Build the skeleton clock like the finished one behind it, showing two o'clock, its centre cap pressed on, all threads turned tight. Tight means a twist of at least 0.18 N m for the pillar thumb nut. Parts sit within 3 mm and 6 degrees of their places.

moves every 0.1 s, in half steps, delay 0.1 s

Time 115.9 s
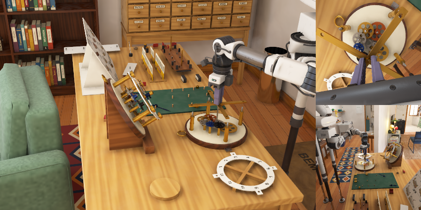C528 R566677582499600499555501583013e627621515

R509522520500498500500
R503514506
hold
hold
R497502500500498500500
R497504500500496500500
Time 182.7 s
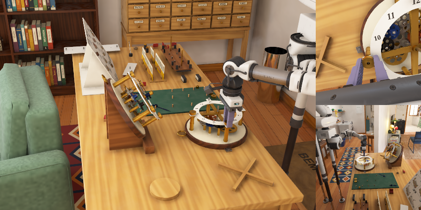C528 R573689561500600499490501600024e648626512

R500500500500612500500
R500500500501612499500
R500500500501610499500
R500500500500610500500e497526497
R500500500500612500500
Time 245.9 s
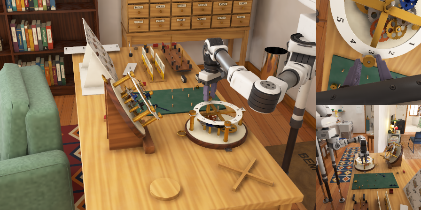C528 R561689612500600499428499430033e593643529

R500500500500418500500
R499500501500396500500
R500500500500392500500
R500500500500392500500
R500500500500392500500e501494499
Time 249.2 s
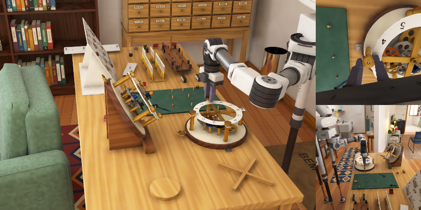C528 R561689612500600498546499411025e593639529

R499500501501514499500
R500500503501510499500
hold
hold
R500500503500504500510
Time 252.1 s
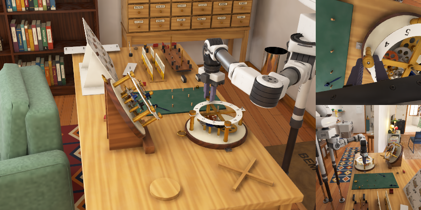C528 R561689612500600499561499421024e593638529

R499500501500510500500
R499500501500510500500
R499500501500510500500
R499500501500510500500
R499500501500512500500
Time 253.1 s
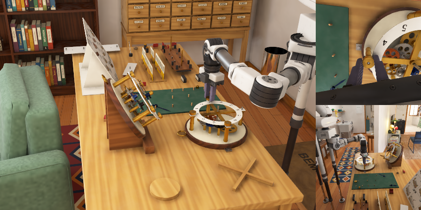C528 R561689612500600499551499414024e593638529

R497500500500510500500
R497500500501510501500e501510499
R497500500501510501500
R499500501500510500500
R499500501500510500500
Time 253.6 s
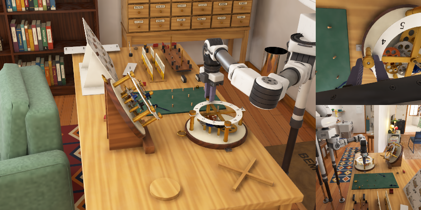C528 R561689612500600499545499411025e593639529

R499500501500510500500
R499500501500510500500
R499500501500510500500
R499500501501510501500
R499500501501510501500
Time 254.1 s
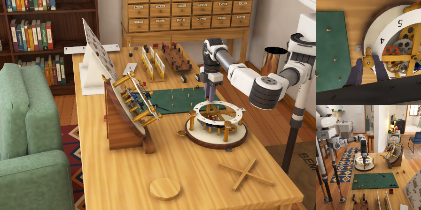C528 R561689612500600499540499408025e593639529

R499500501500510500500
R499500501500508500500
hold
hold
R499500501500502500510
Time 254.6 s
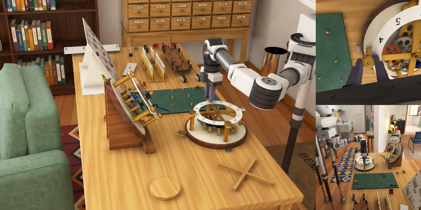C528 R561689612500600499535499406025e593640529

R499500501500502500508
hold
hold
hold
hold
R500500500500496500500
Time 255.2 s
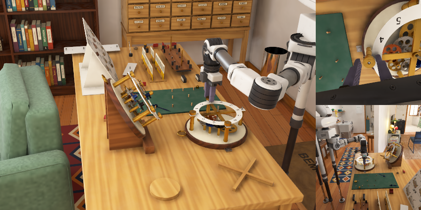C528 R561689612500600499535499406033e593640529

R500500500500476500500
R500500500500460500500
R499500499500468500500
hold
hold
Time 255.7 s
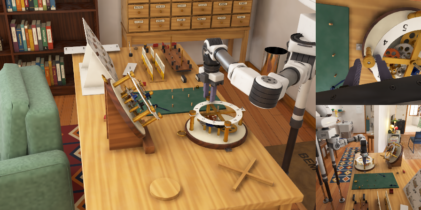C528 R561689612500600499553499415033e593639529

R500500500499500501467
hold
R501500501500500500500
hold
hold
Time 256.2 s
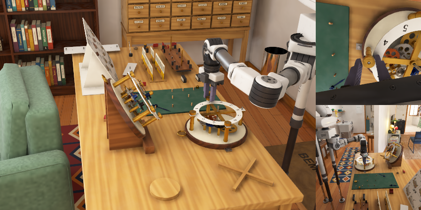C528 R561689612500600498553499415025e593638529

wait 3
R499500501501502501500
R499500501501504501500
R499500501501506501500
R499500501501508501500
hold
R499500501500508500500
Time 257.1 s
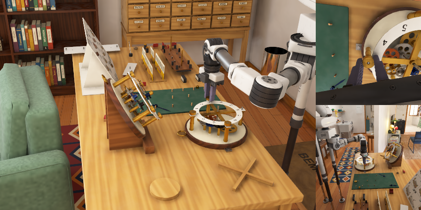C528 R561689612500600499552499414024e593639529

R499500501500508500500
R499500501500508500500
R499500501500508500500
R499500501500508500500
R499500501500510500500
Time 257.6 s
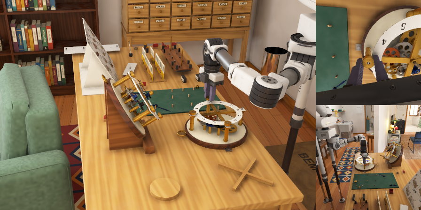C528 R561689612500600499548499412024e593639529

hold
R499500501501508501500
R499500501501508501500
R499500501500510500500
R499500501500510500500
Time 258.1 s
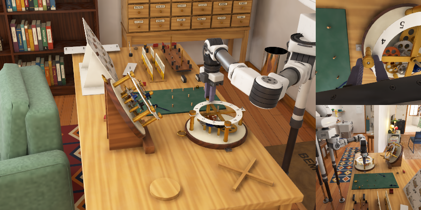C528 R561689612500600499545499411024e593639529

R499500501500510500500
hold
R499500501501508501500
R499500501501510501500
hold
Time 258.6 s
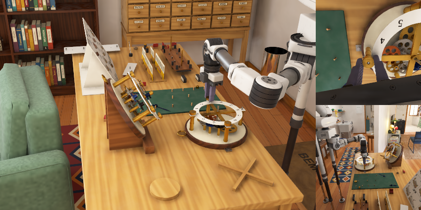C528 R561689612500600499541499409024e593639529

R499500501501508499500
R499500501500508500500
R499500501500510500500
hold
R499500501500508500500
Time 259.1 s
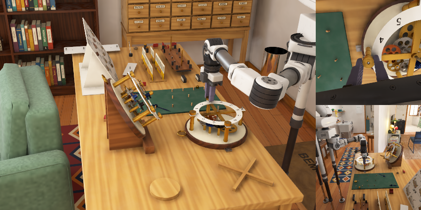C528 R561689612500600499536499407024e593639529

R499500501500508500500
R499500501500508500500
R500500503501508501500
R500500503501510501500
hold
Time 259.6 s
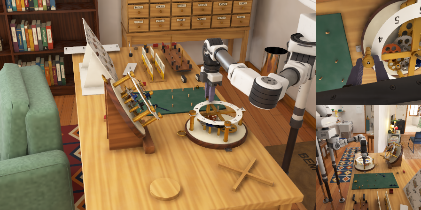C528 R561689612500600499533499405025e593639529

R499500501500508500500
R499500501500508500500
R499500501500508500500
R500500503500508500500
R500500503500508500500
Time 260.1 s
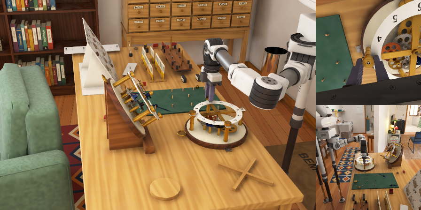C528 R561689612500600499528499404025e593639529

R500500503501508499500
R500500503501508499500
R499500501501508501500
R499500501501508501500
hold
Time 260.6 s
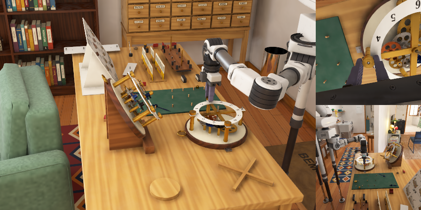C528 R561689612500600499524499403025e593640529

hold
R500500503500504500511
hold
hold
hold
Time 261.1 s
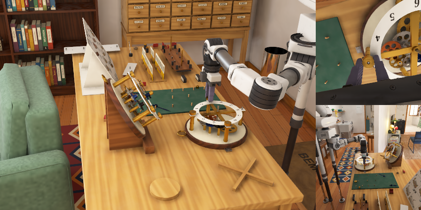C528 R561689612500600499522499402025e593639529

hold
hold
hold
hold
R500486500
R500470500
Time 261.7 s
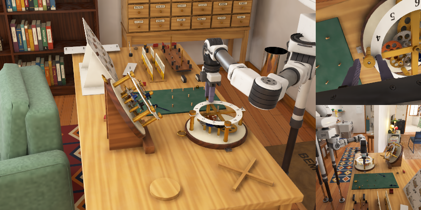C528 R561689612500600499521499402036e593640529

R500462500
R500466500
R500480500
hold
hold
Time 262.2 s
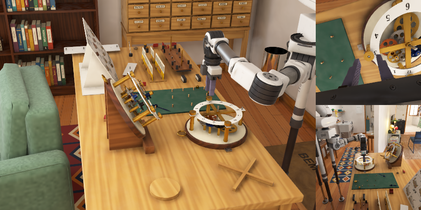C528 R561682612500600499521499402036e593636529

hold
B499498500
B498493500
R500500500 B496485500
B494477500
B492470499
B490465499
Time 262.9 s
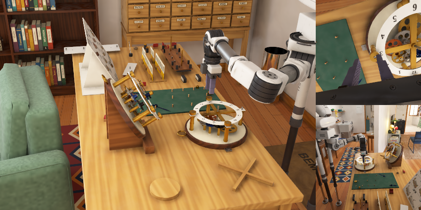C528 R562682619500600499521499402036e594636538

B489462499
B489460500
B489459500
B489460499
B489463499
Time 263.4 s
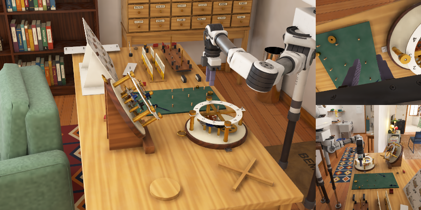C528 R564682638500600499521499402036e596636555

B490467499
B492473500
B495480500
B497488500
hold
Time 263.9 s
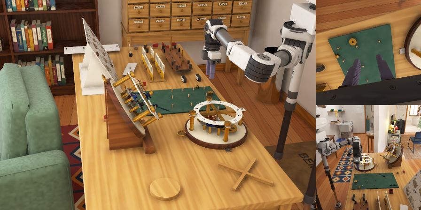C528 R566682655500600499521499402036e597636572

hold
hold
hold
hold
R504512510500482500500
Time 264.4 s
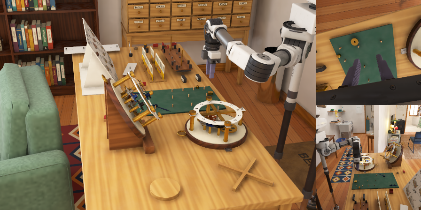C528 R566682656500600499521499402036e598636573

R508526521500462500500
R511540529500444500500
R511548532501434501500
R512554531501428501500
R511554529501428501500
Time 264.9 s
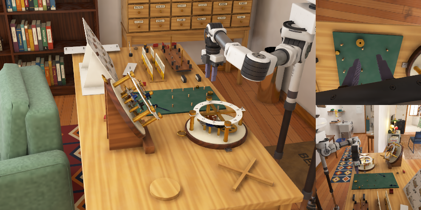C528 R568689661500600499553499415036e594636576

R511552529501430501500
R509548525501438501500e482524516
R506540514501460499500e489526512
R503528506501480499500
R501514501
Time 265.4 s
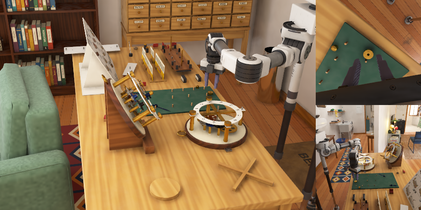C528 R570702668500600500590500456036e589641580

hold
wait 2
R500500500
R500504500
R499516499
R499530499
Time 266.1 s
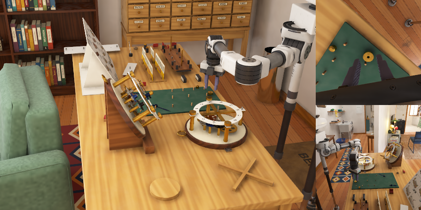C528 R571704668500600500591500458036e589642580

R500534500
R501530501
R500516500
R500506500
hold
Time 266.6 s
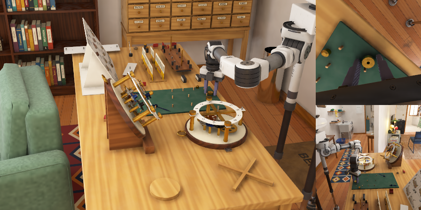C528 R570711668500600500591500458036e589646580

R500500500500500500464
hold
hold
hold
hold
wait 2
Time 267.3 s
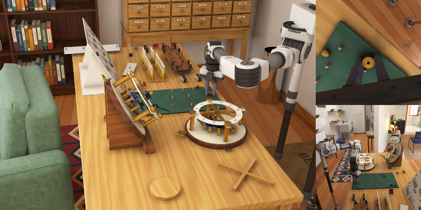C528 R570711668500600500591500458026e589646580

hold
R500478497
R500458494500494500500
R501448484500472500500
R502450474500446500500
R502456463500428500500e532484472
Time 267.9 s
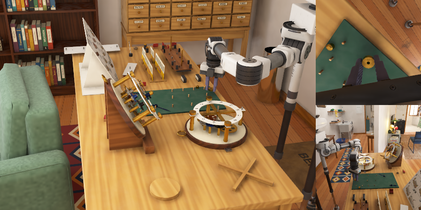C528 R570704666500600500594500465026e591642579

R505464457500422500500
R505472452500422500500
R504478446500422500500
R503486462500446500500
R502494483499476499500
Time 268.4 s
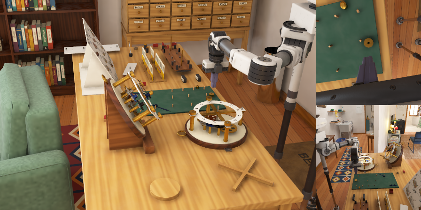C528 R572695655499600500595501531000e602638570

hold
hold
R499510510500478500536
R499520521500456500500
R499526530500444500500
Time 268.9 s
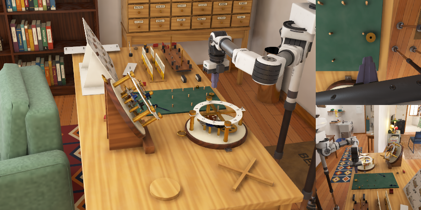C528 R572695653500600499589501546000e603637569

R499528530500440500500
R499528530501438501500
R498526528501440501500
R498522523500452500500e478516517
R499516518500464500500
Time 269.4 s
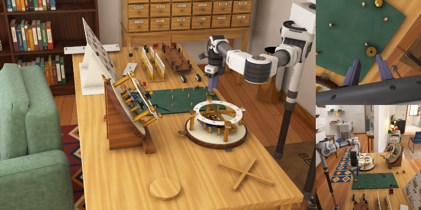C528 R571702661499600500554500584036e596638574

R499510510500480500500
R502504504500492500500
R500500500
hold
R500502500
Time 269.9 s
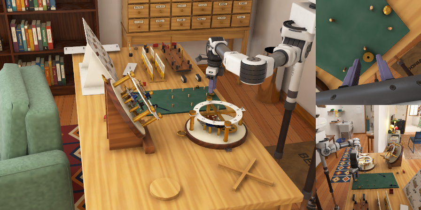C528 R571704663500600500538501592036e593640576

R501514499
R501528499
R501534499
R500528500
R500516500
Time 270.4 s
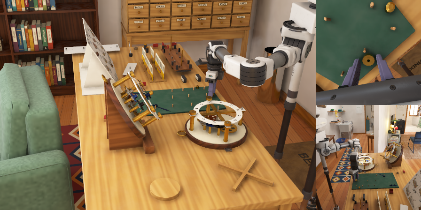C528 R571710663500600500538501592036e593642576

hold
hold
R500500500501500501464
hold
hold
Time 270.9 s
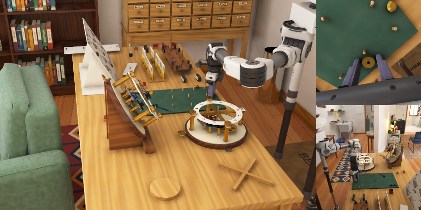C528 R571711663499600500538500592034e593643576

hold
hold
hold
R501480499
R500458494500496500500
R501440479500474500500
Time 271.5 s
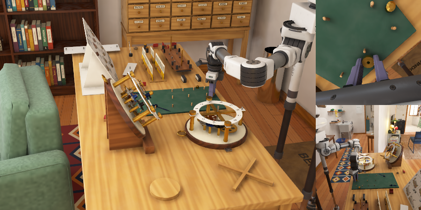C528 R572708663499600500538500592024e594643576

R503436459499450499500
R504444438499432499500
R507456426500426500500e575480450
R509466418500424500500e588490446
R511474413500426500500e592488453
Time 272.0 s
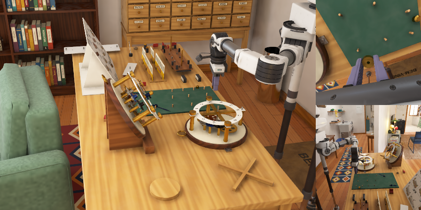C528 R573695649499600500488500599024e606635567

R514478413499426499500
R517480416499426499500
R518478415500426500500
R521478415500424500500
R525478416500424500500
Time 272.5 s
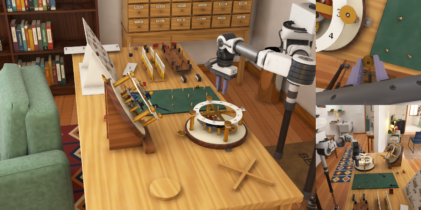C528 R578688625499600500424500565024e636631556

R528478419499426499500e597488488
R532478420499426499500
R535478420499426499500
R538480420500426500500
R538486423500428500500
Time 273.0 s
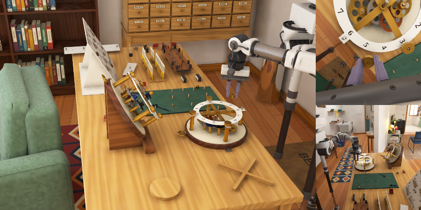C528 R587683604500600499400500504024e662627555

R534496433500434500500
R528506444499446499500e558500511
R516516466499468499500
R507520484500488500500
R503516497500498500500
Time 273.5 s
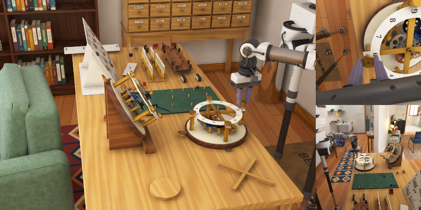C528 R593684592500600499406500466024e675627558

hold
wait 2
R499502501
R499504501
R499508501
R500510500
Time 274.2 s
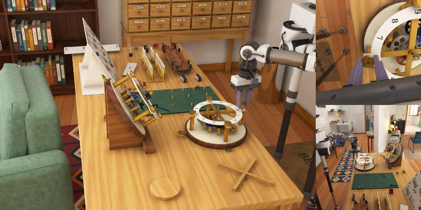C528 R593686592500600499406500465024e676628558

R500512500
R500514500
hold
hold
hold
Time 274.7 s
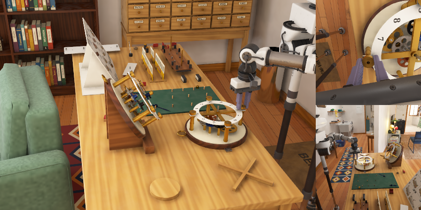C528 R593689592500600499406500465024e675629557

R500502500500544500500
R500502500500588500500
R500502500500612500500
R500502500500614500500e494528497
R500502500500614500500
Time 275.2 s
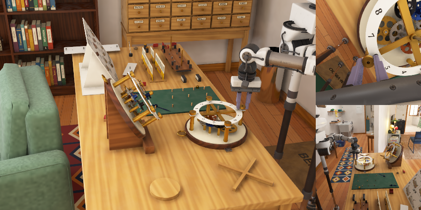C528 R593689592500600499403500524024e675633557

R500502500500614500500
R500502500500616500500
R499502501501616499500
R499502501499614499500e496524496
R499502501500614500500
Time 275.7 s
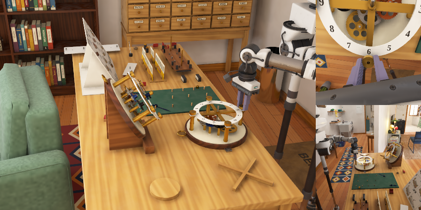C528 R593689592500600499459501591024e675637556

R499502501500614500500
R499502501500616500500
R499502501501616499500
R499502501501614499500
R499502501500614500500e501482501
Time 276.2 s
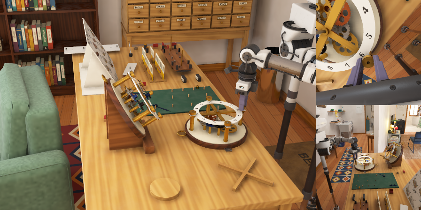C528 R593689592500600499563501577024e674643556

R499502501500614500500
R500502503501614499500
R500502503501614499500
R500502503501614499500
R500502503500614497500
